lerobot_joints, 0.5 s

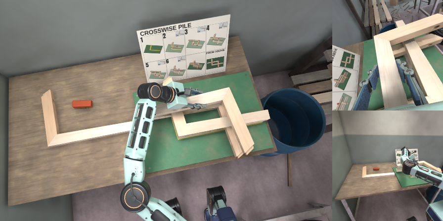R joints -44 87 -96 72 -135 -79 68, 617 -109 144, -6 -74 -67, -100 7 2, 50. Torso joints 230. Base. Camera 343 104 1061, 28 -6 -96, -26 -97 -2
{"j1.pos": -44.4, "j2.pos": 87.0, "j3.pos": -96.4, "j4.pos": 71.6, "j5.pos": -135.2, "j6.pos": -78.6, "j7.pos": 68.0, "grip.pos": 36, "t1.pos": 229.8, "forward.pos": 0.0, "left.pos": 0.0, "turn_left.pos": 0.0}

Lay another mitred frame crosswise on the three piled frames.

{"j1.pos": -43.7, "j2.pos": 87.1, "j3.pos": -96.3, "j4.pos": 70.6, "j5.pos": -135.6, "j6.pos": -79.3, "j7.pos": 68.2, "grip.pos": 29, "t1.pos": 230.0, "forward.pos": -0.1, "left.pos": 0.0, "turn_left.pos": 0.0}
